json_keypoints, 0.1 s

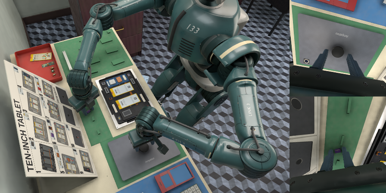R 532 24 868, 0 0 -100, -92 -39 0, 25. L 387 269 896, 0 0 -100, 100 1 0, 54. Base. Camera 557 536 1693, -28 -48 -83, -90 43 5
{"right": {"points": [532.0, 23.5, 987.9, 552.7, 32.3, 868.0, 511.5, 14.9, 867.9]}, "left": {"points": [387.3, 269.7, 1016.3, 423.8, 269.6, 896.2, 349.9, 269.1, 896.5]}, "base": [0.0, 0.0, 0.000]}

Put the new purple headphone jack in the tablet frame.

{"right": {"points": [531.8, 23.7, 987.8, 544.7, 29.2, 867.8, 519.1, 18.4, 867.7]}, "base": [0.1, 0.1, 0.000]}
